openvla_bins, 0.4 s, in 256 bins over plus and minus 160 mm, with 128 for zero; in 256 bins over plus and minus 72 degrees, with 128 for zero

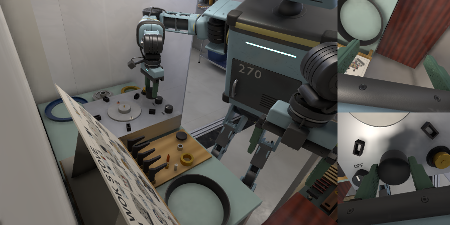R -76 -91 919, -8 81 59, -57 -52 64, 49. L 232 104 443, -8 80 59, 75 44 -50, 110. Base. Camera 1426, 8 -80 -59

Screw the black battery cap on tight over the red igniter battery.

110 89 176 132 90 100 91 128 128 128 128 128 128 255 128 128 128
